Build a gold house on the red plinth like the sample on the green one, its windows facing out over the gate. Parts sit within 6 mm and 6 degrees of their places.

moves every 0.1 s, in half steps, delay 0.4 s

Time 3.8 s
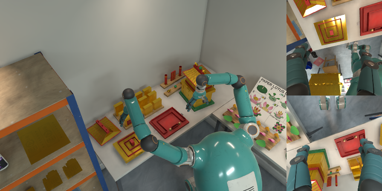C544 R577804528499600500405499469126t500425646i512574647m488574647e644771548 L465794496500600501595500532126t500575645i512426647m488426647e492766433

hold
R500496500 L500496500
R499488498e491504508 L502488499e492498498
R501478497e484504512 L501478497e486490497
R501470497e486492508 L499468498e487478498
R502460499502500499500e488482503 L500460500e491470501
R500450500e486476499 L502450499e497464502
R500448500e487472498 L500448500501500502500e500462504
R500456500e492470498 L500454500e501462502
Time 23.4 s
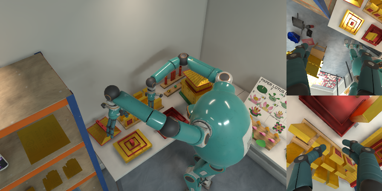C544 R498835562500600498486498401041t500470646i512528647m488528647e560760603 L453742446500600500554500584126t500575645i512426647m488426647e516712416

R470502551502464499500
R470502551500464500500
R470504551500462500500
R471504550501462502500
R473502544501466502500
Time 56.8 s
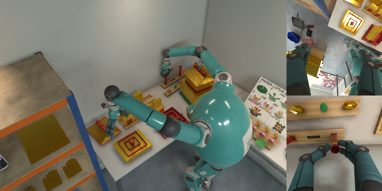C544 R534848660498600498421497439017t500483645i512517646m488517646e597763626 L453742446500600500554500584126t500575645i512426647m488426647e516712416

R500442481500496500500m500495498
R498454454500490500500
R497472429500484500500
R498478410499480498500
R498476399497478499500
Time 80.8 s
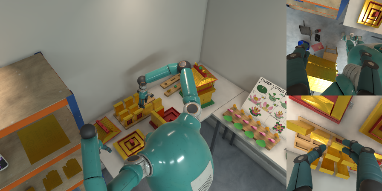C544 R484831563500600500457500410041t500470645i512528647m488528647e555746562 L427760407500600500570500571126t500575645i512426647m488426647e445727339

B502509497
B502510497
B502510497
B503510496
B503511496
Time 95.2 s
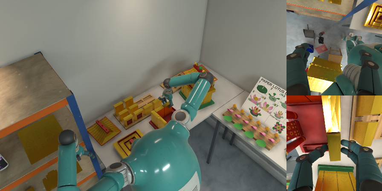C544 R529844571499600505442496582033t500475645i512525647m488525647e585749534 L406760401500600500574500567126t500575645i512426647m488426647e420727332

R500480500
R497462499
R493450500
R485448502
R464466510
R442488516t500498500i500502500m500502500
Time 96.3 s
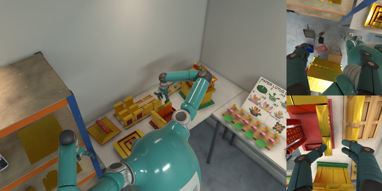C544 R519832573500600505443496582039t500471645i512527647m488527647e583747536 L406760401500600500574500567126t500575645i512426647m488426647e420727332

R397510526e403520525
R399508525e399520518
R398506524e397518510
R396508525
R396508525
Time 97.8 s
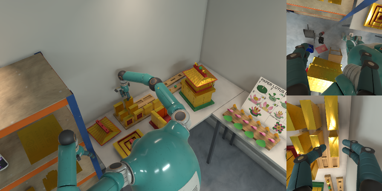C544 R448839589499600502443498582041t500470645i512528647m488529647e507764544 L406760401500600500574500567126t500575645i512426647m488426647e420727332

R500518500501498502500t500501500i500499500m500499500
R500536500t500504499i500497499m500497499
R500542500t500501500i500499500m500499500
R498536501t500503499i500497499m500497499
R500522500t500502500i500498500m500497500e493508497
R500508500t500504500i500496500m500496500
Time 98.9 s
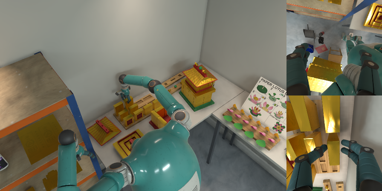C544 R448848590499600502442498582033t500474645i512525646m488525646e506769544 L406760401500600500574500567126t500575645i512426647m488426647e420727332

R503462501t500506498i500495498m500496498
R513456506500496500500t500508497i500494498m500494498
R526460512500490500500
R549466527500480500500t500509497i500494498m500494498
R570472540499472498500
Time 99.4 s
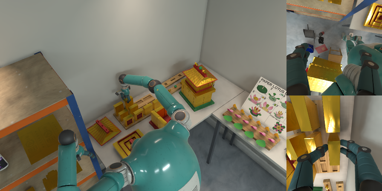C544 R448846589499600502442498582026t500477646i512521647m488521647e506768544 L406760401500600500574500567126t500575645i512426647m488426647e420727332

R584474548499468498500e553482515
R587472548500466500500
R588468543500464500500
R589470536499464498500
R589470524499464498500
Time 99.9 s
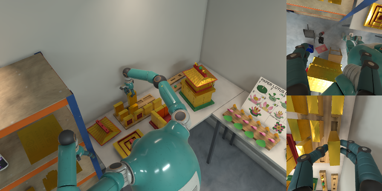C544 R458836596499600502431498573025t500478645i512520646m488520646e516762548 L406760401500600500574500567126t500575645i512426647m488426647e420727332

R585472510499464498500
R584472496499462498500e580470497
R580472485500462500500e584468492
R576472471500464500500e590474486
R576468459498464501500e592470478
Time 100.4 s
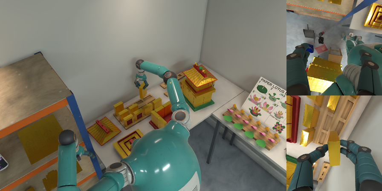C544 R482827606498600501411498545025t500478645i512520646m488520646e533757550 L406760401500600500574500567126t500575645i512426647m488426647e420727332

R576470452497464499500e590474472
R574472449499464498500
R571472448499464498500
R573470450498464501500
R573470450498464501500
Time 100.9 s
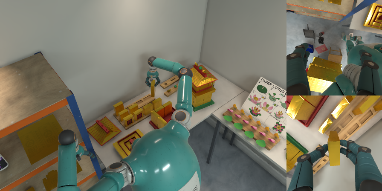C544 R505819601498600501401498511025t500478645i512520646m488520646e557749547 L406760401500600501574500567126t500575645i512426647m488426647e420727332

R573472447498464501500
R573476447497464499500
R573482450499464498500
R564504455500466500500
R554530461498472501500
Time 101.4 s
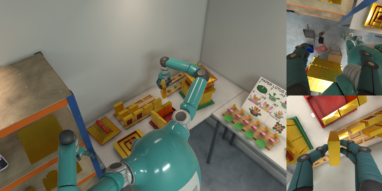C544 R525810587498600501403498476025t500478645i512520646m488520646e581746536 L406760401500600500574500567126t500575645i512426647m488426647e420727332

R539562472498480501500
R526586485500488500500
R512596493
R503594498
R500574500
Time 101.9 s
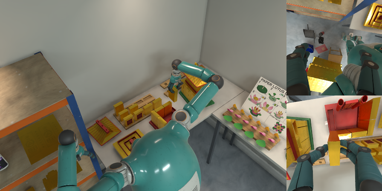C544 R544809574498600500416498447025t500478645i512520646m488520646e598746522 L406760401500600500574500567126t500575645i512426647m488426647e420727332

R501550502
R501524502
hold
hold
R497504495500496500500
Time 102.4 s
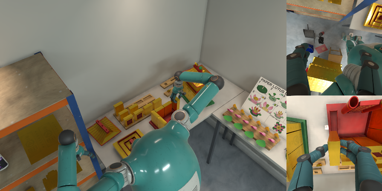C544 R547833572498600499419498442025t500478645i512520646m488520646e598747523 L406760401500600500574500567126t500575645i512426647m488426647e420727332

R492508491499494498500
R496514493
R499520498
R498524501
R498526504
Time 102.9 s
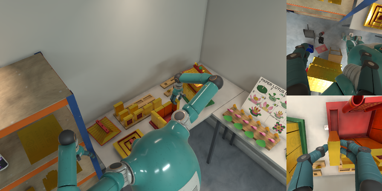C544 R547836572498600499419498441025t500478645i512520646m488520646e597747524 L406760401500600500574500567126t500575645i512426647m488426647e420727332

R498522504
R497516502
R500508500
hold
hold
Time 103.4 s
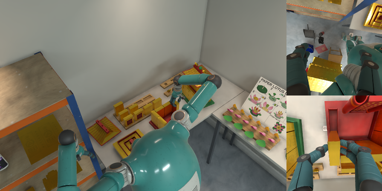C544 R546842571498600499420498440025t500478645i512520646m488520646e595748526 L406760401500600500574500567126t500575645i512426647m488426647e420727332

hold
Rt500504499i500497500m500497500
Rt500499500i500499500m500499500
Rt500498500i500501500m500501500
Rt500497500i500503500m500503500
R500502500t500497500i500504500m500504500
Rt500497500m500504500
Ri500503500m500503500
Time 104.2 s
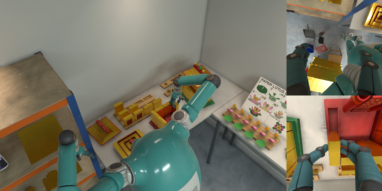C544 R546844571498600499420498440026t500478645i512521647m488521647e594749527 L406760401500600500574500567126t500575645i512426647m488426647e420727332

Rt500498500m500503500
R500490500
R500470500i500501500
R493448500500502500500t500498500i500502500m500502500
R484434500500506500500i500502500
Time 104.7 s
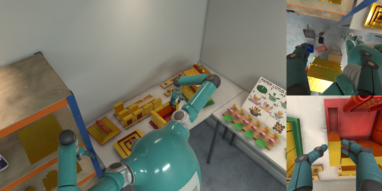C544 R546844571498600499420498440034t500474645i512525647m488525647e594749527 L406760401500600500574500567126t500575645i512426647m488426647e420727332

R466440502500512500500
R446464504500520500500
R429488505500528500500
R418502507499534498500
R411506507499538498500e435496548
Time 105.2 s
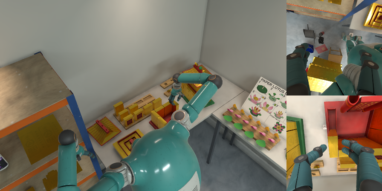C544 R544834571498600499419498441039t500471645i512527647m488528647e596747524 L406760401500600500574500567126t500575645i512426647m488426647e420727332

R408508506500538500500e433496547
R407504509503538501500e431502544
R413510506502536499500e429506540
R411508507500536500500e424502536
R411508507500538500500
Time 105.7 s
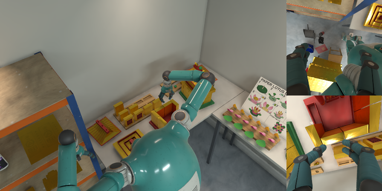C544 R525830572499600499406499466040t500471645i512528647m488528647e585748534 L406760401500600500574500567126t500575645i512426647m488426647e420727332

R409508508503538501500
R409508508501536502500
R411508507501536502500
R411506507500536500500
R411506507500536500500e412508508
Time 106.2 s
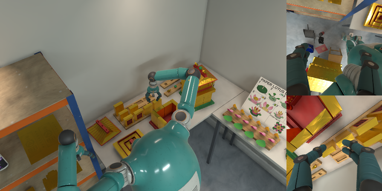C544 R499832574499600500400499501040t500471645i512528647m488528647e564748545 L406760401500600500574500567126t500575645i512426647m488426647e420727332

R408508506503536501500e410508502
R409506508503536501500e412512497
R411506507501536502500
R411508507501536502500
R409508508503536501500
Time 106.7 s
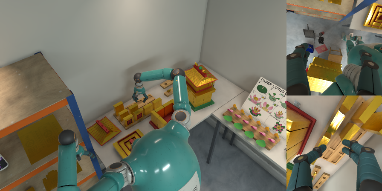C544 R474835576499600500406499535040t500471645i512528647m488528647e541751550 L406760401500600500574500567126t500575645i512426647m488426647e420727332

R411506507503536501500
R413506506502534503500
R427504506502528503500
R448502506501522502500
R470500504503514501500
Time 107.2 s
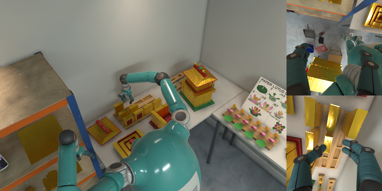C544 R449837577499600501424499565040t500471645i512528647m488528647e515757547 L406760401500600500574500567126t500575645i512426647m488426647e420727332

R488500503
R498500501
hold
hold
R501510502t500502500i500498500m500498500
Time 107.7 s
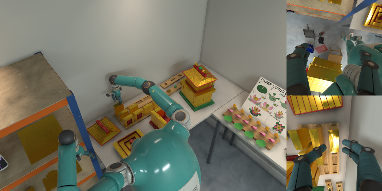C544 R432839578499600502443498582040t500471645i512528647m488528647e495766538 L406760401500600500574500567126t500575645i512426647m488426647e420727332

R500522500t500505499i500496499m500496499
R500532500498500501500t500501500i500498500m500498500
R500534500i500501500m500500501
R502530499t500498501i500501501m500501501
R502522499t500503501i500496500m500496500
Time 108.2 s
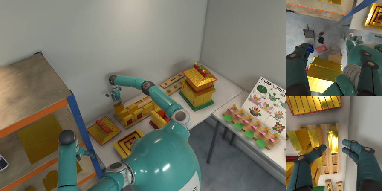C544 R432839578499600503443497582040t500471645i512528647m488528647e495766538 L406760401500600500574500567126t500575645i512426647m488426647e420727332

R500512500t500504500m500494499
Rt500505500i500495500m500494500
R500502500t500505500i500495500m500495500
Rt500501500i500499500m500499500
Rt500504499i500497499m500497499
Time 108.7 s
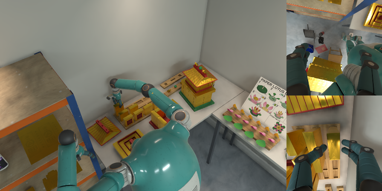C544 R432847578499600502443498582036t500473645i512526647m488526647e494771537 L406760401500600500574500567126t500575645i512426647m488426647e420727332

R500498500t500507497i500495498m500495498
R500480500t500509497i500494498m500494498
R502456499500498500500i500494498m500493498e506466506
R509430499500496500500e518444510
R519412496499494498500
R535408493497488499500
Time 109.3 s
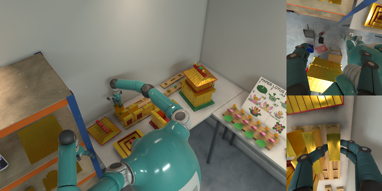C544 R432848578499600502443498582026t500478645i512521646m488521647e494772537 L406760401500600500574500567126t500575645i512426647m488426647e420727332

R550410491497482499500
R570422489499476498500
R581436484499472498500e598440521
R592454482497468499500e604452517
R596468482497464499500e607466511
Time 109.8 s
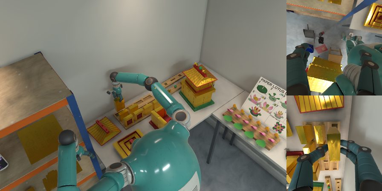C544 R436829577499600501438498578025t500478645i512521646m488520646e502757541 L406760401500600500574500567126t500575645i512426647m488426647e420727332

R601478482497464499500e606478506
R599480483499464498500e604482499
R600488480498462497500
R596482482497462499500
R599482483497464499500
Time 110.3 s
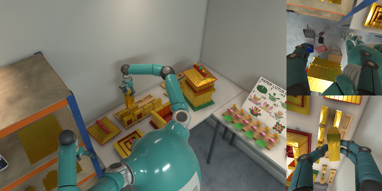C544 R459812574499600501419498558025t500478645i512521646m488520646e529743547 L406760401500600500574500567126t500575645i512426647m488426647e420727332

R599482483497464499500
R596482482498464501500
R596482482500464500500
R596484482499464498500
R597482484497464499500
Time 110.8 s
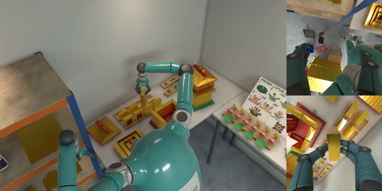C544 R487807569499600500403499526025t500478645i512521646m488520646e558740544 L406760401500600500574500567126t500575645i512426647m488426647e420727332

R597482484497464499500
R597482484500464500500
R596484482500462500500
R596488482498462501500e566528442
R595502483498464501500
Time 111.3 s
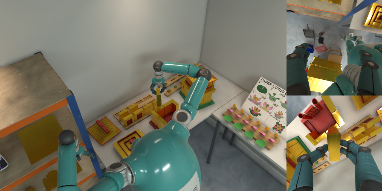C544 R514801564498600500400498491025t500478645i512521646m488520646e583743534 L406760401500600500574500567126t500575645i512426647m488426647e420727332

R591520485500466500500
R581548487500470500500
R561572489500476500500
R535590493500486500500
R517600497500494500500e507508489
